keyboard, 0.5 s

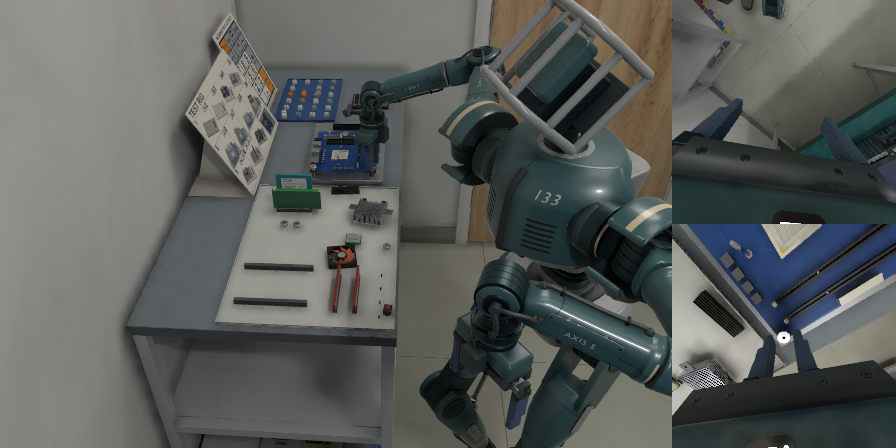R 62 1003 1565, 0 100 0, 45 0 89, 25. L 190 802 612, 0 100 0, 49 0 -87, 110. Base. Camera 1916, -3 62 79, 100 4 0

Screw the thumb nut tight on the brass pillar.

R> r2 q7 x17
